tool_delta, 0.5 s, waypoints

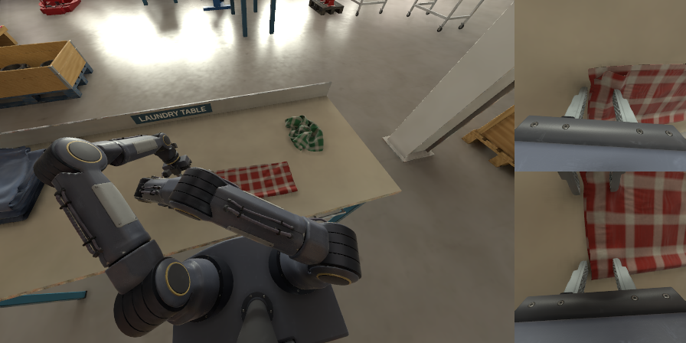R -311 723 303, 20 95 23, 95 -24 18, 40. L -330 723 420, 27 95 -18, 96 -24 17, 41. Base. Head -12 57. Camera 1570, 0 84 54, 100 0 0

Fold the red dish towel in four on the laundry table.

R499504499519501504508 L502501498519500495505 B500500500 E499499
